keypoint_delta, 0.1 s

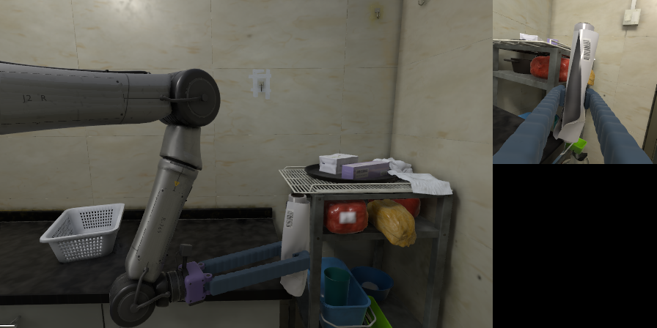R 125 374 685, 88 3 47, 47 -1 -88, 47. Camera 489, 0 17 99, 100 1 0

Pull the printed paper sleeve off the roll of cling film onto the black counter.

R499508499503504497498503505
